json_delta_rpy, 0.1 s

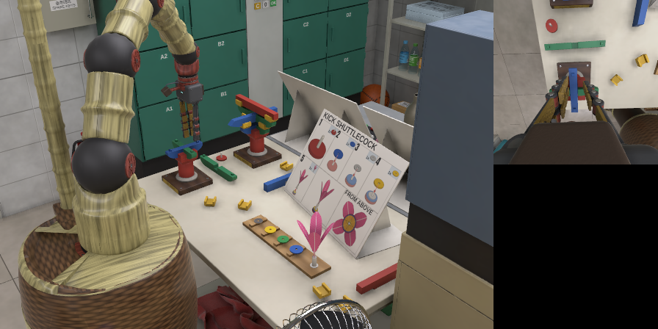R 444 537 182, 0 0 -100, 14 -99 0, 32. Base. Camera -177 -1082 983, 40 79 -47, 88 -47 -3

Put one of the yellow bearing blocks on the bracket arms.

{"arm": {"position": {"x": -1.5, "y": -12.2, "z": 6.2}, "rotation": {"roll": 0.0, "pitch": 0.0, "yaw": 2.2}, "grip": 0.42}}
